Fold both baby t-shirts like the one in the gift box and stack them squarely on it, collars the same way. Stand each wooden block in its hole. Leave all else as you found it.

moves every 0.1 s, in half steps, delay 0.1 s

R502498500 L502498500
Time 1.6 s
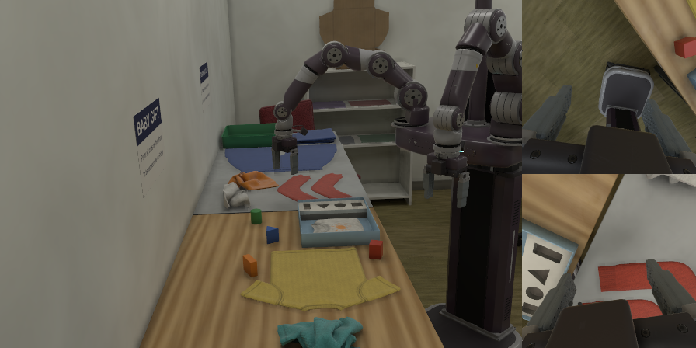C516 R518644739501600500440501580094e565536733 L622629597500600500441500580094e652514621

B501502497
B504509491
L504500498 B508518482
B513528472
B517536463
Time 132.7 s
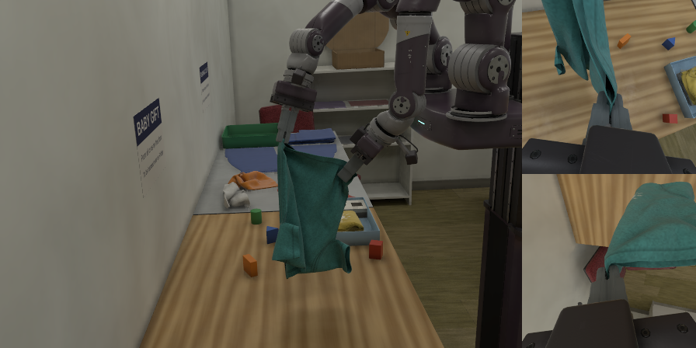C516 R510570549471592475595531504003e575489605 L547592550447579530544496590006e591478539

R502506474486522496500e502522488 L519470468488478488500e524456512
R502506474488522496500e500522488 L518470470488480490500
R502504474488522494500 L518472472490480490500
R504502476488522494500 L516472472490480490500
R504504478488520496500 L514474472490482490500
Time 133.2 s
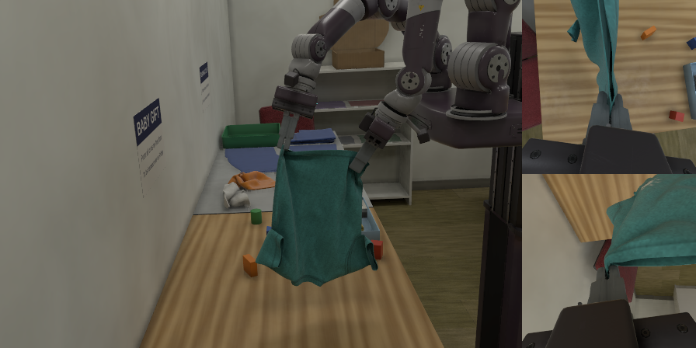C516 R510572541470591472595526481003e575494602 L552585542451586512526501596006e599468543

R502504478490518496500 L512474472490482490500
R502502478490518496500 L510476474490482490500
R502504478490518496500 L508478476492484492500
R502502480490518496500 L508480476492484492500
R502502482490516496500 L508482478492486492500
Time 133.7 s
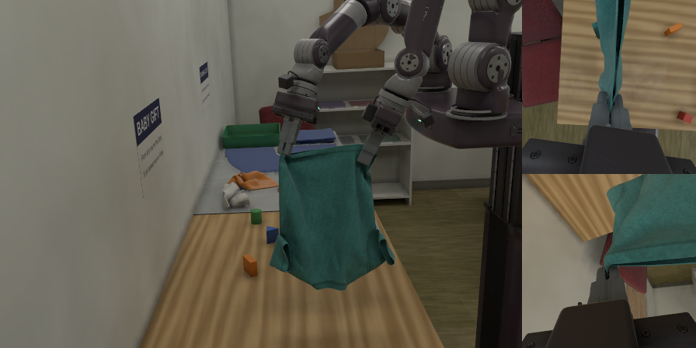C516 R510574535468590469591519463003e574498599 L554579534458591498512507599006e605463546

R504502484492514496500 L508482482492486492500
R504502486492512496500 L506484484492488494500
R502502488492512496500 L504486486494488496500
R502500490494510498500 L506488488496490496500
R502500492494508498500 L504490490496492496500
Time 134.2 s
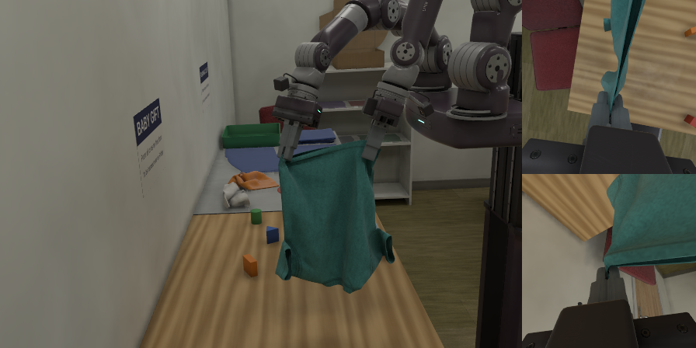C516 R510575531468589467586513451003e574500597 L555576530463592489501513599006e608461548

R502500496 L504494494
R502498500498502500500 L502496500498498498500
hold
hold
L504498502
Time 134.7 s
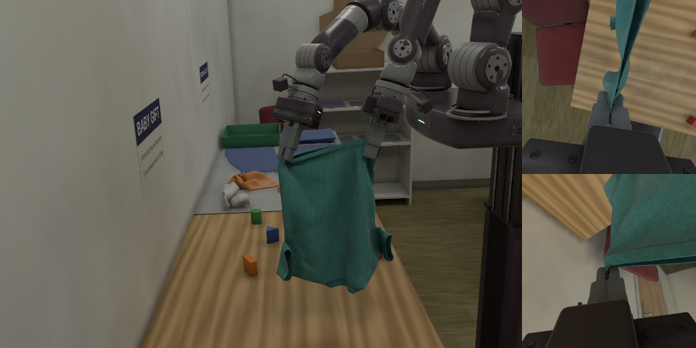C516 R510575530468588466585512449003e574501596 L555575529465593487499514599006e609461548

hold
hold
hold
hold
hold
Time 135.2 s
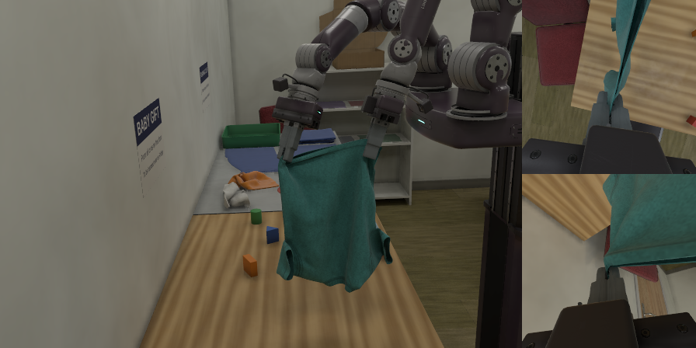C516 R510575530468588466585512449003e574501596 L555575529465593487500514599006e609461548

hold
hold
hold
hold
hold
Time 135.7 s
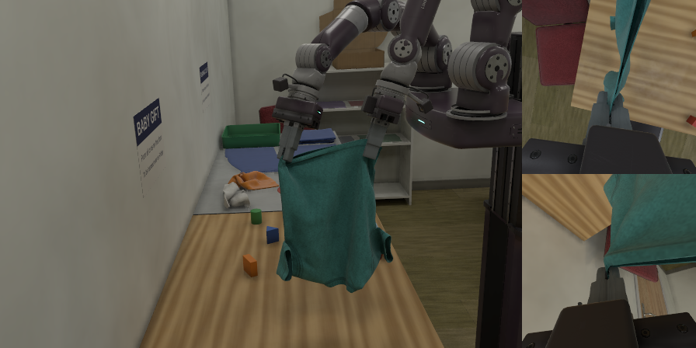C516 R510575530468588466585512449003e574501596 L555575529465593487500514599006e609461548

hold
hold
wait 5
L502498502
R502500502
R502510500 L504508500500500498500
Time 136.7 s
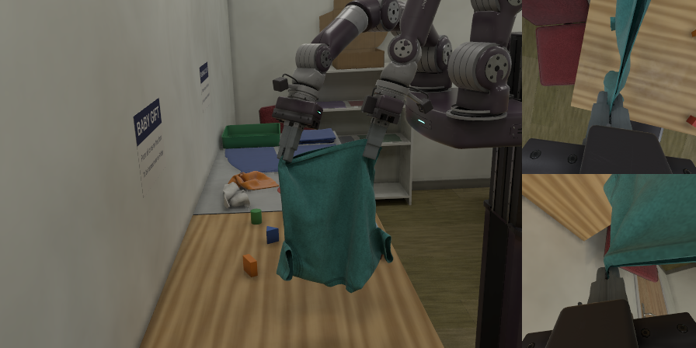C516 R510575530468588466585512449003e574501596 L555575529465593487500514599006e608461548

R500520498502500500500 L506520496500500496500
R498526496 L506528496502500494500
R498528498500500498500 L506528498502500494500
R498530500500500498500 L504528500502498494500
R498532502502500498500 L506530502502498494500
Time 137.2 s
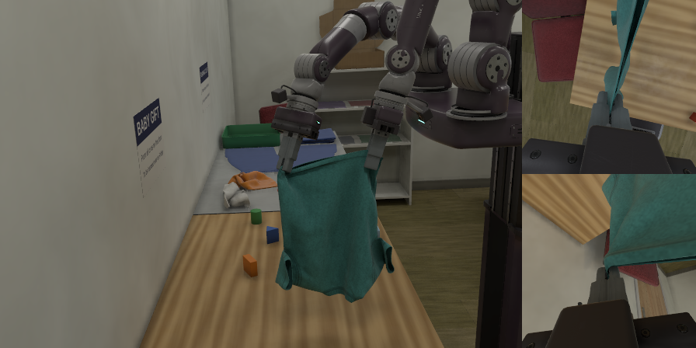C516 R509582529469589467586511449003e572507595 L556583527470595488500512599006e603466546

R500532502 L506532502502500494500
R500532502502500500500 L506532502502500494500
R500532508502502498500 L504532510502500494500
R502534518504502496500 L504534520504500492500
R503536534506504496500 L505534534506500492500
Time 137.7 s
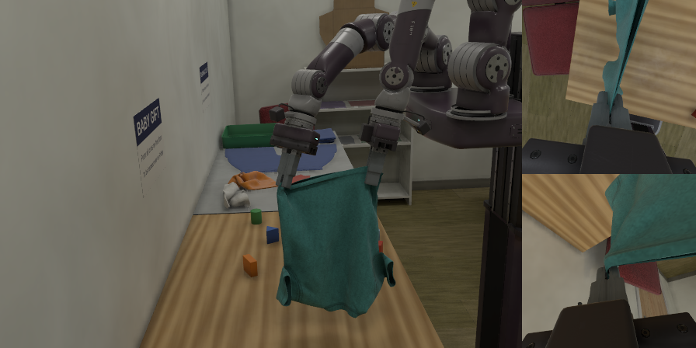C516 R508592530471591470585511449003e570513593 L556592529477597491501510600006e596472544

R503538546506504494500 L505536546508502492500
R503538556508506494500 L505538556508502492500
R503540562508506494500 L505540562508500492500
R503540562508506492500 L505540562506500494500
R503542560508506492500 L505542560506500494500
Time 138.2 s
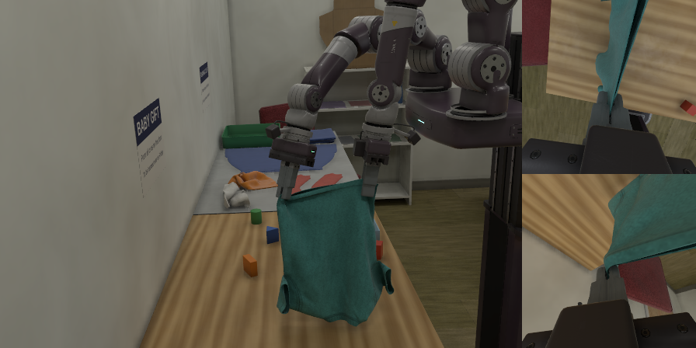C516 R508603544475594477583509446003e568514597 L557603542485599496501504600006e587480548

R505546558508506494500 L505544560506500494500
R503546554506508494500 L505548556506500494500
R503550554506508494500 L505550556504502496500
R503552556506508494500 L503552556504502496500
R503554556506510494500 L505554558504500496500
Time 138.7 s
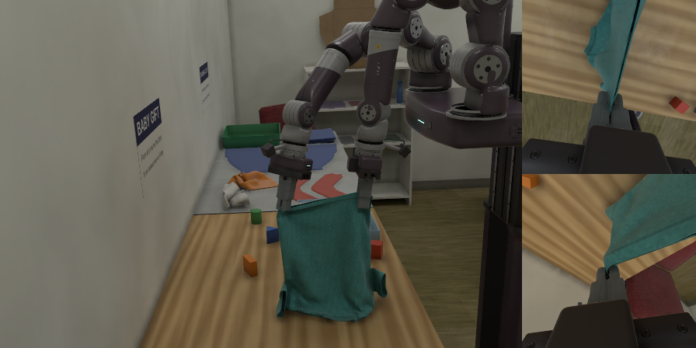C516 R509616558480597485580507441003e564518601 L557616557490600500502501600006e581491556

R503556556506510494500 L505556558502500496500
R503556556504510494500 L505556558502500496500
R505556556504510494500 L505556558502500496500
R503554556504510494500 L503554558502500496500
R503554556504510494500 L503554556
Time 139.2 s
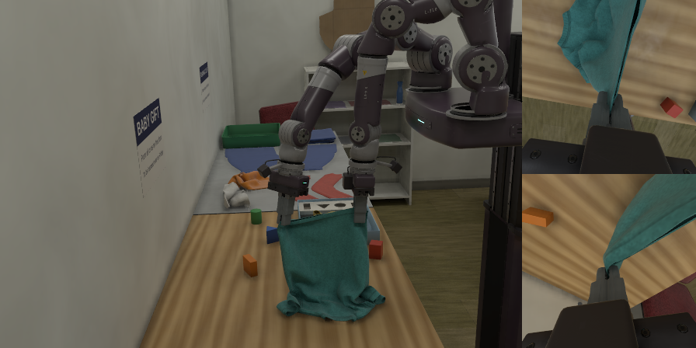C516 R509632573485598490575505434003e560527606 L558632571495600500502500600006e575506567

R503552554504512494500 L503552556502500498500
R503548552504512496500 L505548554502500498500
R503546552504510496500 L503546554502500498500
R503546552502508496500 L503546552
R505546550502510496500 L503546550502500498500
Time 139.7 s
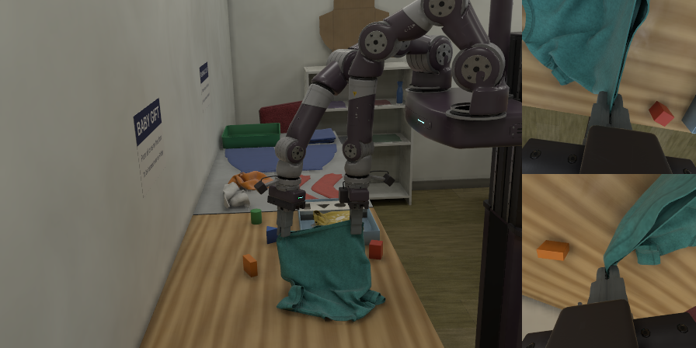C516 R509645587490599494569503427003e557536612 L558645585498600500502500600006e572519579

R503544548502510496500 L503544550
R503542548504510496500 L505544550
R503542548504510496500 L503542550500502500500
R503540546502510496500 L505540550
R505540546502510496500 L505538548500500498500
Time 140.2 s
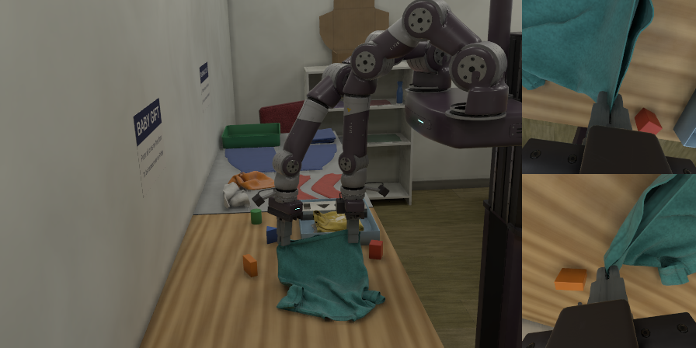C516 R510657599494600497562502421003e554546618 L558657598499600499502501600006e570531591

R503536544502510498500 L503536546
R503534544502510498500 L503534542
R503532542502508498500 L503532540
R503530538502508498500 L503530540
R503526536502508498500 L503526538e520538508
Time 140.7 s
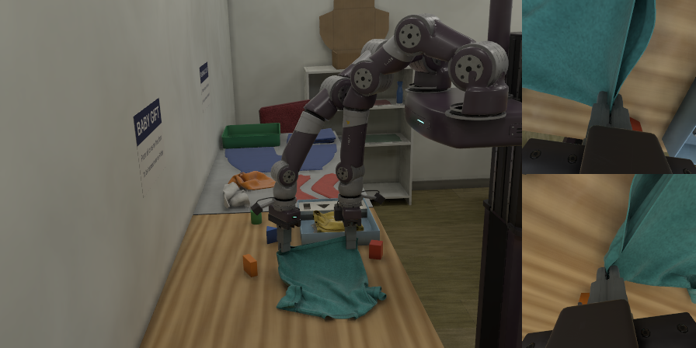C516 R510667610497600499555501416003e554555624 L559667609500600499502501600006e572542598

R503524534500508498500 L503524534
R503522532500508498500 L503522532
R502520530502508498500 L503520532
R502520530502506498500 L502520530
R502520528500506498500 L502518528
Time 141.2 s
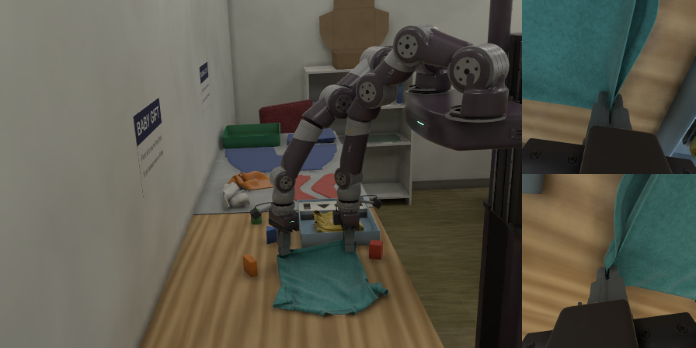C516 R510673619499600500549500413003e553562630 L559674618500600499502501600006e576551601

R502516526500508498500 L502516526
R504514524502506500500 L502512524
R502508514502504500500 L502506514
hold
hold
